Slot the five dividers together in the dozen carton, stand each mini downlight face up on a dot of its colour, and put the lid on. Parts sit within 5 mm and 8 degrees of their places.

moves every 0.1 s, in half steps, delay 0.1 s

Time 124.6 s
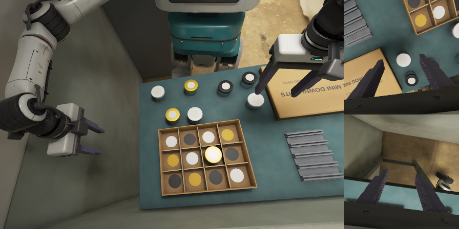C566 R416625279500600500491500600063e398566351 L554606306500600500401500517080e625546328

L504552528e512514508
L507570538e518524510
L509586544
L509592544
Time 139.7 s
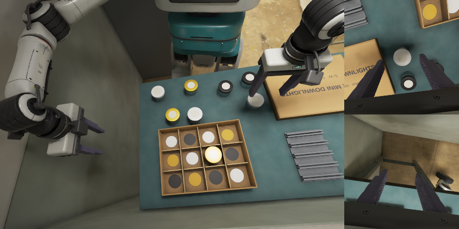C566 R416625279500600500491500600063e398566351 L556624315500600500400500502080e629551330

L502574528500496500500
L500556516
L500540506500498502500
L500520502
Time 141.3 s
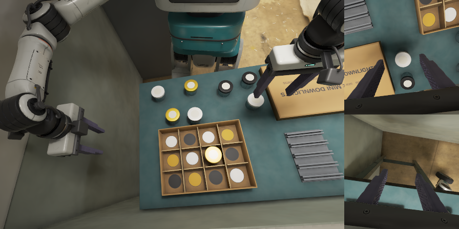C566 R416625279500600500491500600063e398566352 L556613308500600500400500499080e628548330

L500464484
L500482490
hold
hold
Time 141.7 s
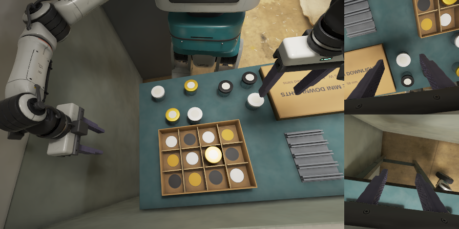C566 R416625279500600500491500600063e398566352 L556606305500600500400500499080e627546330

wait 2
L500516508500498500500
L500534518500496500500
L501554530500496500500
L501570538500494500500e512518506
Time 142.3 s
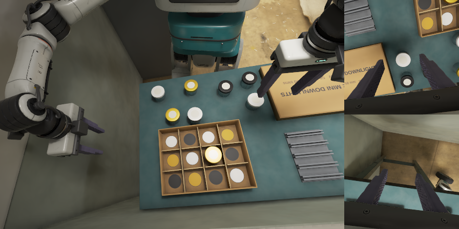C566 R416625279500600500491500600063e398566352 L556609307500600500400500498080e627547330

L501584544500492500500
L499590546500492500500
L499586538500494500500
L500574528500496502500
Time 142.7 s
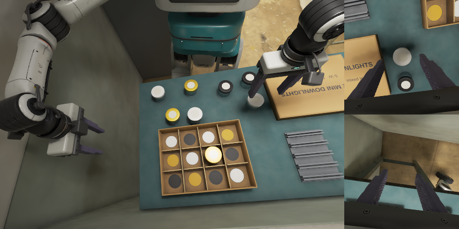C566 R416625279500600500491500600063e398566352 L556627316500600500400500493080e629552330

L500556516
L500538508
L500520502
hold
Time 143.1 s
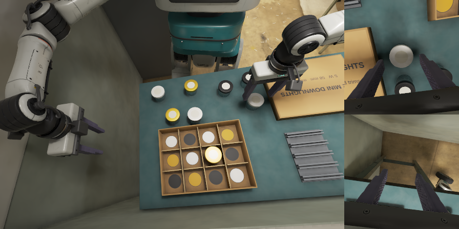C566 R416625279500600500491500600063e398566352 L556640320500600500400500491080e629558329

hold
hold
hold
L500484492e498484502
L502468486e496480504
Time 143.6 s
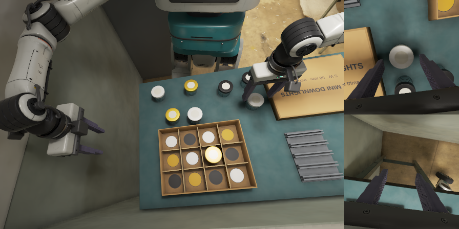C566 R416625279500600500491500600063e398566352 L556641320500600500400500491080e629558329

L502448478
L503430470
L503414462
L503406460
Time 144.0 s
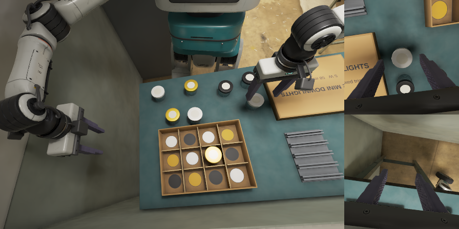C566 R416625279500600500491500600063e398566352 L556630316499600500400499491080e630554330

L503412462
L503424468e488468500
L502444476500500498500
L502464484
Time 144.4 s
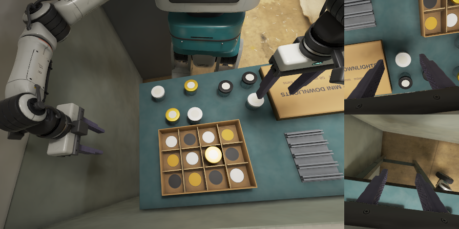C566 R416625279500600500491500600063e398566352 L557611308499600500400499491080e629548331

L500484492
L500496498
hold
hold
